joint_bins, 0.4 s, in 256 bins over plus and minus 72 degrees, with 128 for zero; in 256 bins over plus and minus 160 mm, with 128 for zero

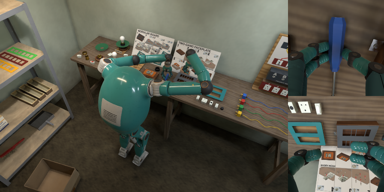R joints 90 106 -49 126 100 -90 -47, 407 -360 1083, 29 -9 -95, -5 99 -11, 45, tips 0 -32 130, 12 31 130, -12 30 131. L joints 89 7 -54 60 60 -96 165, 513 -100 838, 2 -1 -100, 19 -98 1, 20, tips 0 18 145, 12 -19 147, -12 -19 146. Torso joints 446. Base. Camera -872 -680 2171, 58 35 -73, 51 -86 0

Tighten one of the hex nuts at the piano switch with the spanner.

128 128 128 128 128 128 128 91 128 128 128 128 128 128 128 128 128 131 129 131 131 130 123 129 10 128 128 128 128 128 128 128 128 128 128 128 128 128
